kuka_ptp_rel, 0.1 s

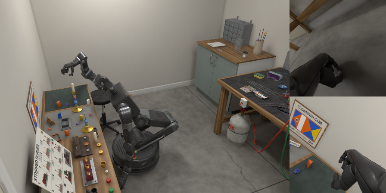R joints 145 45 -47 99 -103 100 -138, 561 -207 1071, 40 16 -90, 89 16 42, 22, tips 16 21 106, 17 72 108, 6 43 74, -10 40 66, -22 39 60. L joints 25 11 -44 19 -93 -28 173, 269 305 16, 0 -9 -100, -82 -58 5, 9, tips 15 -30 124, 16 -65 125, 6 -43 74, -10 -40 65, -21 -39 59. Torso joints 15. Base. Camera 524 1781 1943, -29 -81 -51, -94 34 -1

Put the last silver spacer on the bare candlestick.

R: GRIP(22.1)
L: GRIP(4.9)
L: SET_middle({middle_x 0.0, middle_y 0.1, middle_z 1.8})
L: SET_ring({ring_x 0.0, ring_y 0.6, ring_z 2.2})
L: SET_little({little_x -0.1, little_y 0.0, little_z 2.0})
